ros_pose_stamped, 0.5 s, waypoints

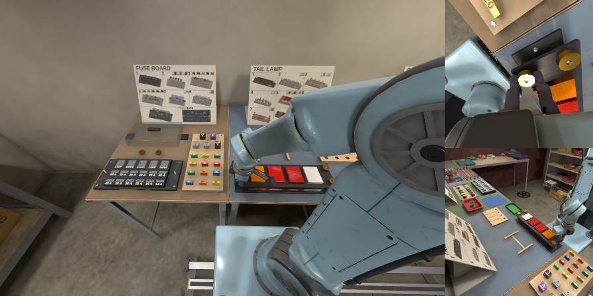R 291 122 74, -1 0 -100, 96 -29 -1, 23. Base. Camera 18 186 576, 66 1 -76, 2 -100 0
pose: {position: {x: 0.2915, y: 0.1220, z: 0.0739}, orientation: {x: -0.803, y: -0.596, z: 0.003, w: 0.001}}
gripper: {position: 0.0230}
base: {forward: 0.0000, left: 0.0000, turn_left: 0.000}

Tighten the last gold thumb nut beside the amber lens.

pose: {position: {x: 0.2997, y: 0.1306, z: 0.0738}, orientation: {x: -0.990, y: -0.138, z: 0.005, w: 0.001}}
gripper: {position: 0.0142}
base: {forward: 0.0000, left: -0.0001, turn_left: 0.000}
